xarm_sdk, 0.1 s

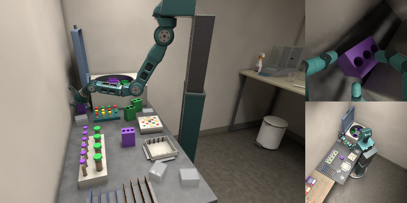R 641 -13 86, 42 -56 -71, -74 -67 9, 74, tips 0 -45 152, 39 23 152, -39 22 152. Base. Camera 6 973 610, 11 -90 -42, -99 -14 3
arm.set_servo_cartesian([641.3, -12.9, 85.9, 173.1, -44.0, -42.9])
arm.set_gripper_position(423)
arm.move_thumb(0.0, -45.0, 152.0)
arm.move_index(39.3, 22.7, 152.1)
arm.move_middle(-38.9, 22.4, 152.4)
base.move(0.0, 0.0, 0.0)

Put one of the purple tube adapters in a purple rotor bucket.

arm.set_servo_cartesian([646.0, -23.3, 84.8, 173.1, -44.0, -42.9])
arm.set_gripper_position(424)
arm.move_thumb(0.0, -45.1, 152.1)
arm.move_index(40.6, 22.9, 152.2)
arm.move_middle(-38.6, 22.9, 152.5)
